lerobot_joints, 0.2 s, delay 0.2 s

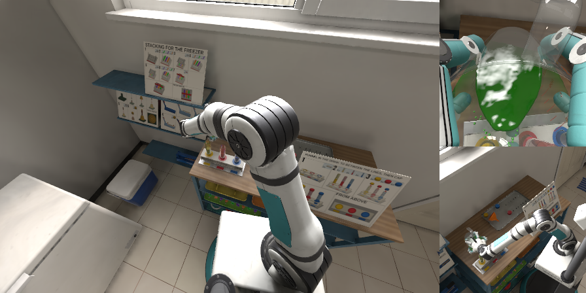R joints -48 31 102 -71 54 -111, 608 316 234, 74 -33 -59, -66 -57 -50, 107, tips 0 -59 146, 55 -19 146, 36 48 147, -39 52 147, -58 -19 146. Torso joints 740. Base. Camera 16 202 818, 60 10 -79, 16 -99 0
{"j1.pos": -47.6, "j2.pos": 30.6, "j3.pos": 102.3, "j4.pos": -71.3, "j5.pos": 54.0, "j6.pos": -110.7, "grip.pos": 68, "thumb_x.pos": 0.0, "thumb_y.pos": -59.3, "thumb_z.pos": 146.2, "index_x.pos": 55.4, "index_y.pos": -18.5, "index_z.pos": 146.5, "middle_x.pos": 35.9, "middle_y.pos": 48.5, "middle_z.pos": 146.6, "ring_x.pos": -38.5, "ring_y.pos": 52.5, "ring_z.pos": 146.8, "little_x.pos": -58.2, "little_y.pos": -19.1, "little_z.pos": 146.4, "t1.pos": 739.6, "forward.pos": 0.0, "left.pos": 0.0, "turn_left.pos": 0.0}

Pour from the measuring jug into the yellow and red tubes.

{"j1.pos": -46.0, "j2.pos": 29.7, "j3.pos": 100.8, "j4.pos": -69.4, "j5.pos": 53.3, "j6.pos": -114.6, "grip.pos": 59, "thumb_x.pos": 0.0, "thumb_y.pos": -24.6, "thumb_z.pos": 137.6, "index_x.pos": 6.4, "index_y.pos": -5.2, "index_z.pos": 128.5, "middle_x.pos": 7.8, "middle_y.pos": 5.7, "middle_z.pos": 129.5, "ring_x.pos": -9.9, "ring_y.pos": 9.2, "ring_z.pos": 132.8, "little_x.pos": -9.1, "little_y.pos": -2.2, "little_z.pos": 129.4, "t1.pos": 739.8, "forward.pos": 0.0, "left.pos": -0.1, "turn_left.pos": 0.0}
